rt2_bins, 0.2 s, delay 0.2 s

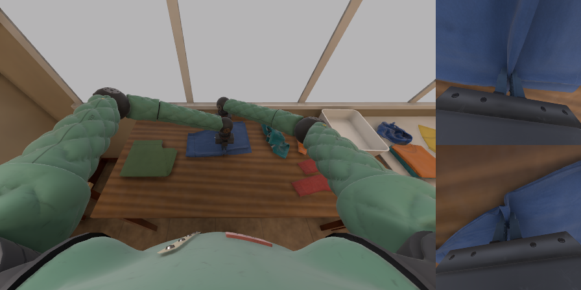R 892 -35 20, 0 0 -100, 4 -100 0, 7. L 703 -40 23, 0 -1 -100, 3 -100 1, 8. Base. Head 0 52. Camera 142 0 792, 61 0 -79, 0 -100 0

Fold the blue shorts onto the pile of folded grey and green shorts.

0 127 128 144 128 128 128 245 127 128 144 128 128 128 245 128 128 128 128 128
